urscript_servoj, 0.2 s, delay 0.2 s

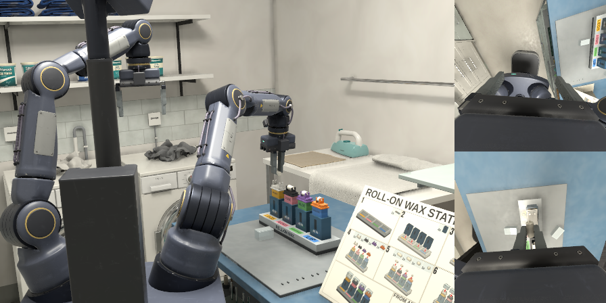R joints 1 44 -53 52 24 81 -61, 555 -480 213, 9 4 -100, 35 -94 0, 15. L joints -51 34 2 49 -14 113 48, 374 -55 457, 0 0 -100, 0 -100 0, 110. Torso joints 577. Base. Camera -1096 -148 622, 98 -10 -20, -11 -99 -4
servoj([0.0117, 0.7710, -0.9274, 0.9132, 0.4128, 1.4065, -1.0674]) # right
rq_move(221) # right
servoj([-0.8819, 0.5894, 0.0292, 0.8572, -0.2494, 1.9646, 0.8435]) # left
rq_move(0) # left
set_torso([0.577])
set_base([0.000, 0.000, 0.0000])

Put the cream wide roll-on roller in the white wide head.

servoj([0.0411, 0.8103, -0.9045, 0.8882, 0.4306, 1.3793, -1.0620]) # right
rq_move(227) # right
set_base([0.000, 0.000, 0.0001])
